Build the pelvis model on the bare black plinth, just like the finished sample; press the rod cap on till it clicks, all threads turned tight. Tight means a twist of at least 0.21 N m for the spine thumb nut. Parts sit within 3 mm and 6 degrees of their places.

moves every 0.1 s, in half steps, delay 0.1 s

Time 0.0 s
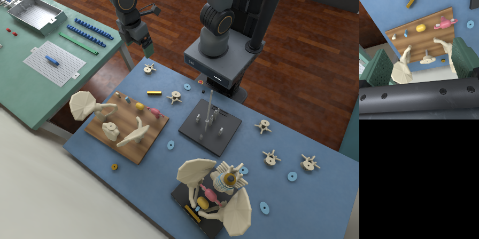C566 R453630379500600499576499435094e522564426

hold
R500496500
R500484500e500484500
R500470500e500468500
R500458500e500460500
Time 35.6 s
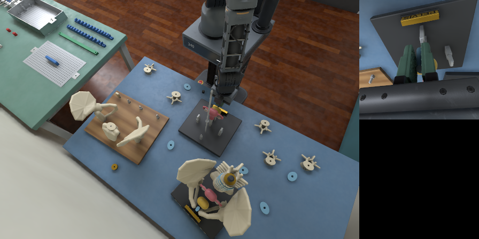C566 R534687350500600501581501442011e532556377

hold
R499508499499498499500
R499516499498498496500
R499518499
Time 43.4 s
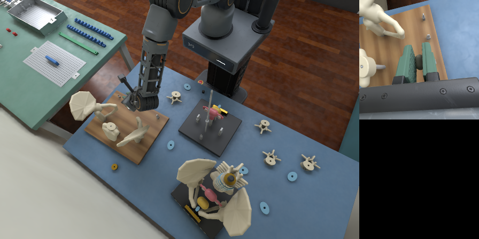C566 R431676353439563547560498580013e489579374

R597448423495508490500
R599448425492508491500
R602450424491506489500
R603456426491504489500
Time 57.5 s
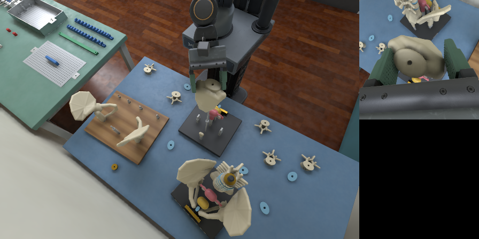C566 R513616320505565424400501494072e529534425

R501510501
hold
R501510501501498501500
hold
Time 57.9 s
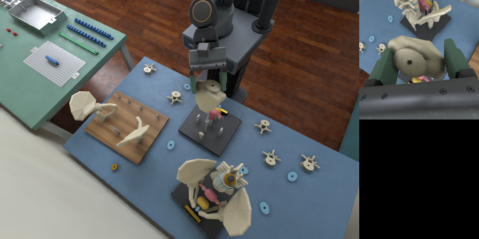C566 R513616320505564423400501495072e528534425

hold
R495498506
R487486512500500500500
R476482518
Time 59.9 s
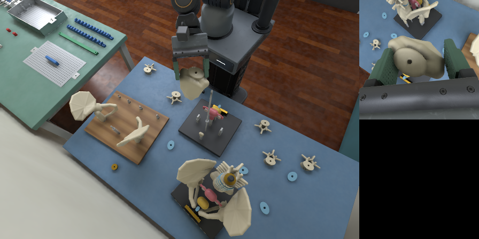C566 R503613328504562422400499494072e530534431

R535500472
R524502482497500500500
R518506486
R509510492
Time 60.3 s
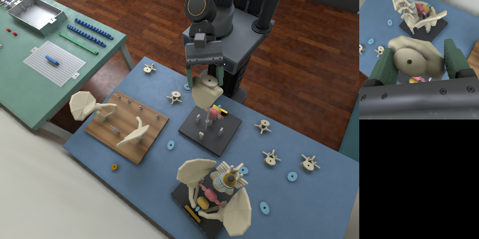C566 R511613322504560420400499494072e529534428

R505512497
R503514500
R500514500
hold
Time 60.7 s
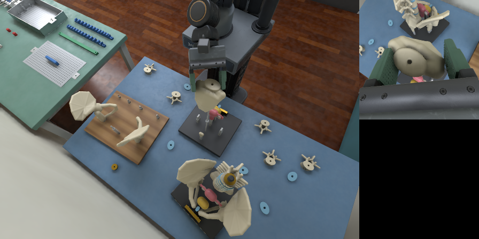C566 R512616321504560420400499494072e529534426

hold
hold
R497516497
R497534497
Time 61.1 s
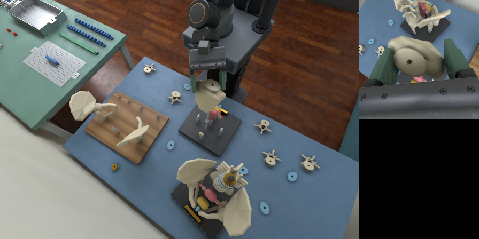C566 R513617321504560420400499494072e528534425

R497558497
R497572497
R496586496499502501500
R496586496
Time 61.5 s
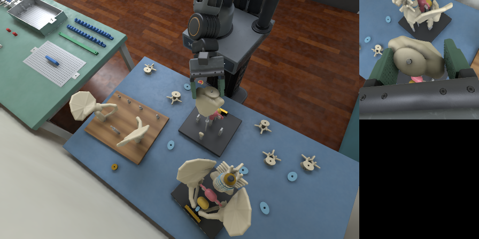C566 R513628321504560420400499494072e526536416

R496586496
R496586496
R496586496
R496586496
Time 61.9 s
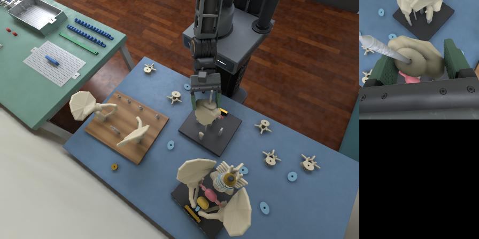C566 R513647322504559420400498494072e521542399

R497586497
R497582497
R497566497
R497548497
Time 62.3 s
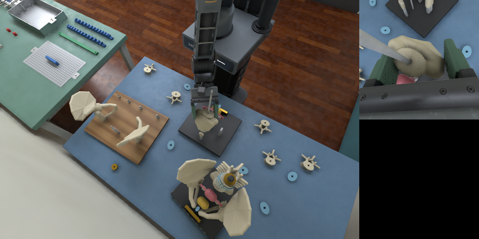C566 R513666322504559420400498494072e516554382

R497530497
R497518497
R497508497
hold
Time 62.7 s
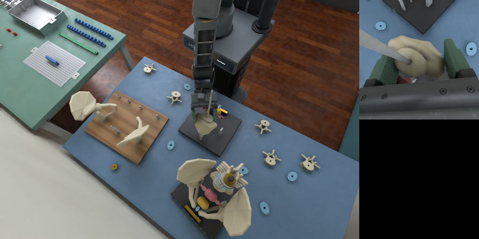C566 R513673322503559420400498494072e514560376

hold
R496500496500500500510
hold
R496498496
hold
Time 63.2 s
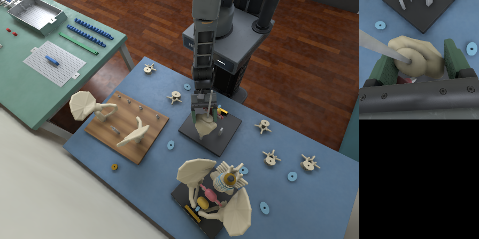C566 R513674321504559420400498494076e514560375

R502496504
R503488518
R502476534
R501464547500496503500
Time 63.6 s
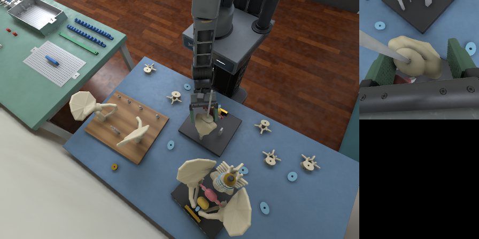C566 R513673323503559420400498494082e514559376

R506460548500488506500
R524468542505464515500
R541480539510440528500
R545492534511426536500
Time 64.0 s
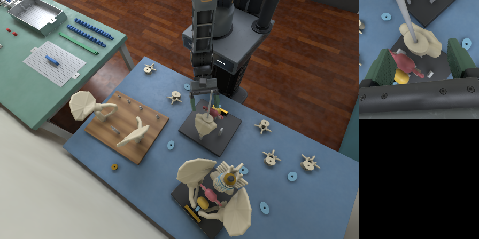C566 R515665333510561421402492481082e514551386

R542502532509420538500
R536506526507416541500
R530504524503414542500
R529500518497412540500
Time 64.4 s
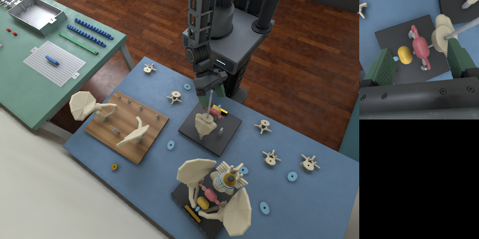C566 R524664339533572439434471431082e515546392

R530496511492412539500
R534492504489410533500
R541490499488410529500
R543492500489410528500
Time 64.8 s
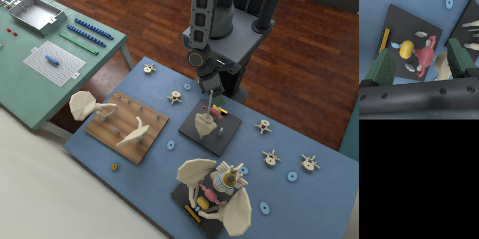C566 R531663342545581461501456410082e518545394

R543494503490410526500
R534498506490410529500
R524504506490412529500
R514508502491414532500
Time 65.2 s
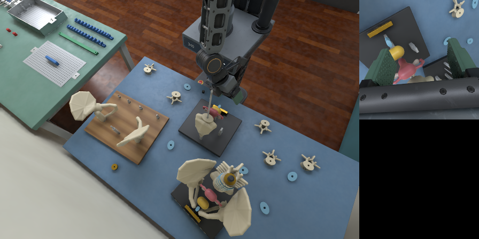C566 R540662342545588486565457438082e524545392

R508510497489414533500
R505512488489412533500
R504514480489412533500
R505516473493412532500
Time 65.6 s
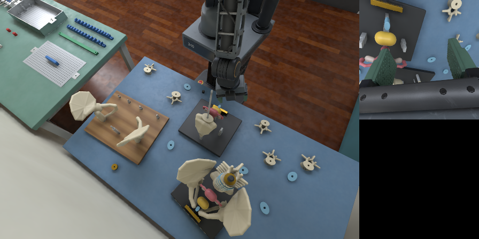C566 R542664341526597502597474497082e530546389

R508518467496414531500
R509520460501414533500
R510524453505416537500
R508528446505420539500
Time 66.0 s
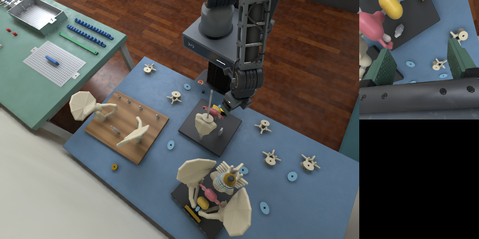C566 R544668334498600508580497560082e537551383

R505530440507424541500
R503534433504428544500
R504540426501430544500
R505546419497430546500
